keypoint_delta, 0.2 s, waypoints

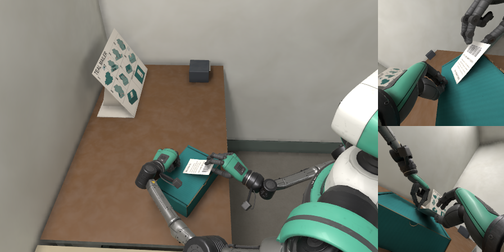R 65 900 689, -71 52 48, -42 -86 30, 20, tips 15 30 125, 24 64 125, 6 65 125, -10 40 66, -21 39 60. L -72 939 724, 16 92 36, -37 39 -84, 0, tips 16 -45 120, 26 -52 126, 5 -48 124, -10 -42 60, -22 -41 54. Base. Camera 1028, -1 71 71, 100 2 0

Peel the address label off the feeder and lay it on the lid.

R537490544499505491496506490t500500500i500500500m500500500r500500500l500500500 L500502501500501498500501498t498504502i500500500m500497501r500500500l500500500 B500500500
